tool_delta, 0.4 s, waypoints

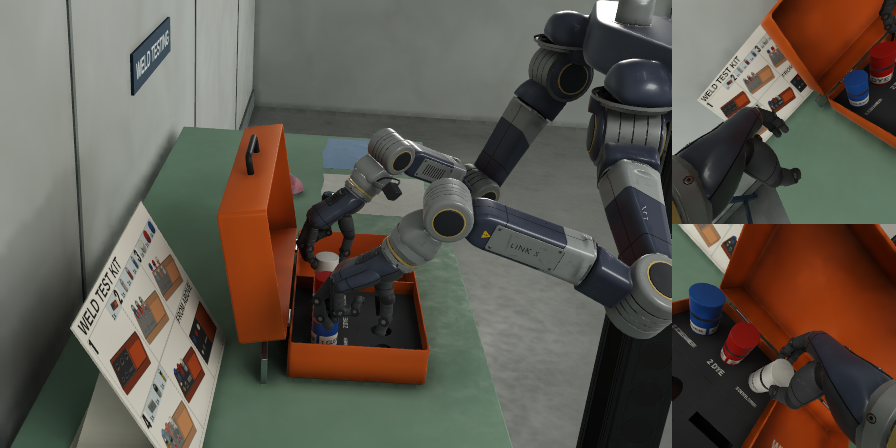R 31 708 1454, 0 100 0, -97 0 -26, 36, tips 17 20 124, 25 71 125, 7 70 125, -10 43 56, -22 42 51. L 73 635 1095, 0 100 1, 97 0 -25, 60, tips 15 -9 125, 24 -84 126, 6 -85 126, -10 -40 66, -22 -39 59. Base. Camera 837, 3 40 92, 100 -7 0

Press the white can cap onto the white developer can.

R499500503500500500508t500495500i500505500m500505500r500500500l500500500 L500500500500500500501t500500500i500499500m500500500r500500500l500500500 B500500500
